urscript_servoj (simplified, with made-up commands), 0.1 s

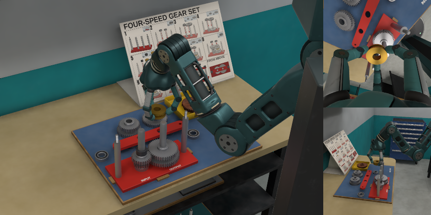R joints -57 26 114 -16 -101 -164, 347 354 187, 1 1 -100, -84 -54 -1, 46, tips 0 -32 152, 27 15 151, -27 15 151. Torso joints 758. Base. Camera -778 336 989, 82 0 -58, 2 -100 2
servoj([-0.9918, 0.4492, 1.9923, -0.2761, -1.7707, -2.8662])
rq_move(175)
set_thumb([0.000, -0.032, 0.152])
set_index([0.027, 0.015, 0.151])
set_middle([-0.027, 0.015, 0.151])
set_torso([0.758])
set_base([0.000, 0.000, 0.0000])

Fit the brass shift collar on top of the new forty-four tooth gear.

servoj([-1.0182, 0.4118, 2.0867, -0.2998, -1.8469, -2.8669])
rq_move(201)
set_thumb([0.000, -0.017, 0.146])
set_index([0.009, 0.005, 0.144])
set_middle([-0.009, 0.005, 0.144])
set_base([0.000, 0.000, -0.0003])
